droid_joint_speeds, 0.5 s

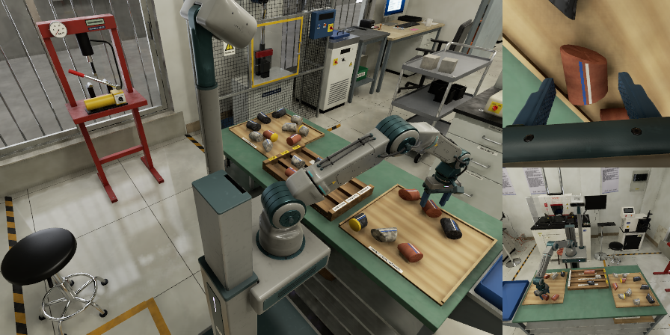R joints 20 56 5 67 -5 57 -71, 681 -200 62, 0 -1 -100, -84 55 -1, 68. Torso joints 557. Base. Camera -386 -466 886, 46 65 -60, 81 -59 -1

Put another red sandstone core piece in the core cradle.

[0.00, 0.04, 0.00, 0.00, 0.00, -0.04, 0.00, 0.38, 0.000, 0.000, 0.000, 0.000]
